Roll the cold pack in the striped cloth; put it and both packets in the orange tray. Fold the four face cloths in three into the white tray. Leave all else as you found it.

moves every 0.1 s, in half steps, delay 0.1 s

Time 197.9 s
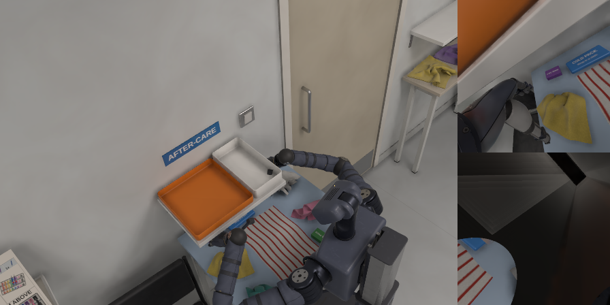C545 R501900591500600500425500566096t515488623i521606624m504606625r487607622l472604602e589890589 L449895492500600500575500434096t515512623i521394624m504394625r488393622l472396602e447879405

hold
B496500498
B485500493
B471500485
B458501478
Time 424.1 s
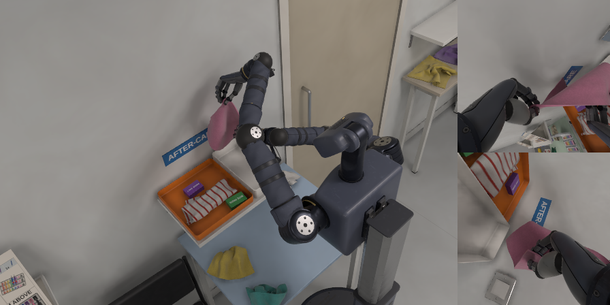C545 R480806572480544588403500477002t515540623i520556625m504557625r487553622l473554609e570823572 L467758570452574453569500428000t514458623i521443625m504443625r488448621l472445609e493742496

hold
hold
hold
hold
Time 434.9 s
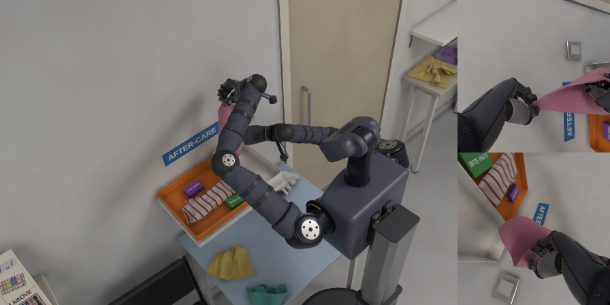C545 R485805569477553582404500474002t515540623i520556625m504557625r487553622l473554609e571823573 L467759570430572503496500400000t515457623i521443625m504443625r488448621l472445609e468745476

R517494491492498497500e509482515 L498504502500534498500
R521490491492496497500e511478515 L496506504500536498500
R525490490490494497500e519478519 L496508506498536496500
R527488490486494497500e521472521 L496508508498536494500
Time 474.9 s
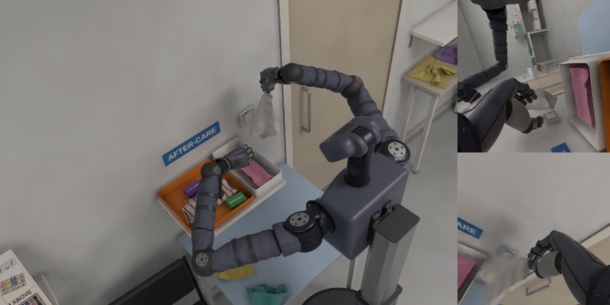C545 R507765591486596524451472582000t515541623i521556626m504555625r487550622l473553609e591768585 L474802537494550586400500493038t514479624i521426625m504426626r488426622l473424609e444801422

R492496496 L518500505502490500500i500501500m500501500
R485494491 L531502510504480500500
R481494489 L541502515504474500500t501499500r500501500e498478502
R477492487 L547500517506470502500t501500500
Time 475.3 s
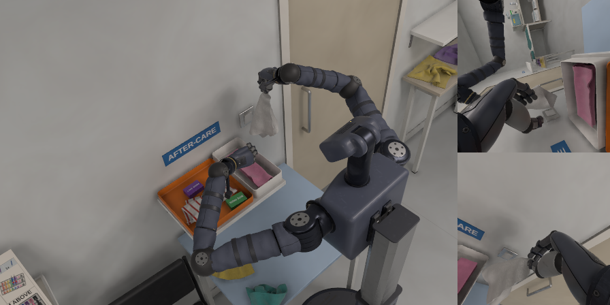C545 R505765590486596524450472582000t515541623i521556626m504555625r487550622l473553609e589767584 L478803539484549586402500482037t514479624i521427625m504427626r488426622l473424609e444800422

R475492486 L549502521508470503500t500499500m500501500l500501500
R475494486 L551502525508470503500i500501500
R475494486 L548502527506470502500
R475492486 L544502531506468502500
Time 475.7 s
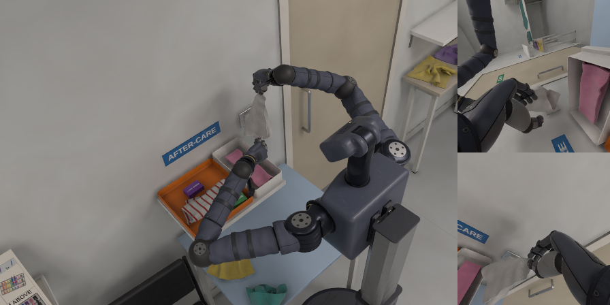C545 R499763587486596524451472582000t515541623i521556626m504555625r487550622l473553609e583765582 L488803544464544582408499460036t515479624i521428625m504428626r488427622l473425609e443796428

R473492484 L540500533508468503500t500499500m500501500r500501500
R473492484 L536500534508468503500
R475492486 L534502536506468502500e521516612
R475490484 L529504542506468504500
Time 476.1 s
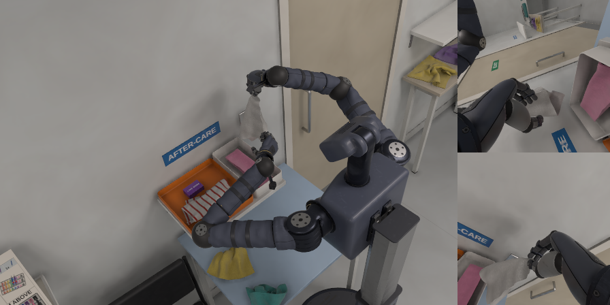C545 R493761584486596524450472582000t515541623i521556626m504555625r487550622l473553609e578763578 L495803551445540573420500440034t515478624i521428625m504429626r488428622l473425609e443801449

R475490484e483476481 L525504548506468504500i500501500l499501500
R477492487e491472483 L519504547504470504500
R481494487e491478485 L515504541502474504500
R487496491e495486490 L512504529502482504500
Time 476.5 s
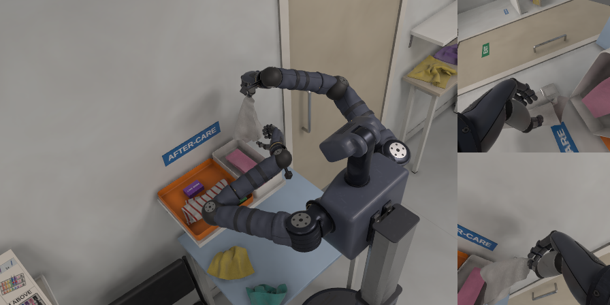C545 R488760581486596524451472582000t515541623i521556626m504555625r487550622l473553609e574759574 L499804560428536560436500423034t515478624i521429625m504429626r488428621l472426609e451803472

R490496493e499486492 L507502516502490502500
hold
L500500500
hold
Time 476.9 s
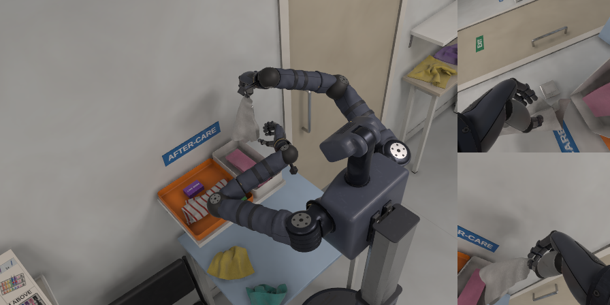C545 R486759580486596524451472582000t515541623i521556626m504555625r487550622l473553609e573756573 L500804563424534555441500419034t515478624i521429625m504429626r488428621l472426609e455803480

R500500500
hold
hold
hold
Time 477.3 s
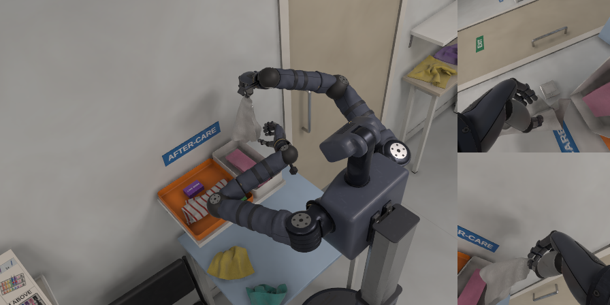C545 R486759580486596524451472582000t515541623i521556626m504555625r487550622l473553609e573757573 L500804564424534555441500419034t515478624i521429625m504429626r488428621l472426609e455803480

hold
hold
hold
hold
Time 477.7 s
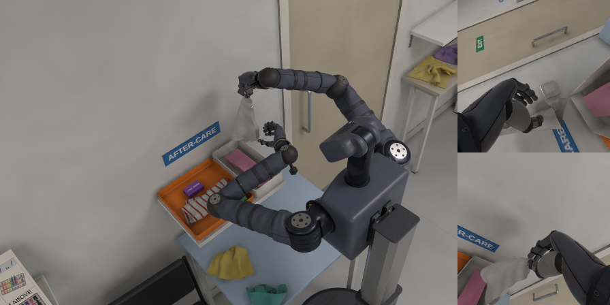C545 R486759580486596524451472582000t515541623i521556626m504555625r487550622l473553609e573757573 L500804563424534555441500419034t515478624i521429625m504429626r488428621l472426609e455803480

hold
hold
hold
hold
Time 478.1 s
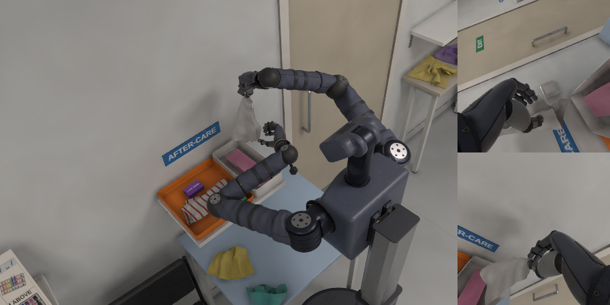C545 R486759580486596524451472582000t515541623i521556626m504555625r487550622l473553609e573757573 L500804563424534555441500419034t515478624i521429625m504429626r488428621l472426609e455803480

hold
hold
hold
hold
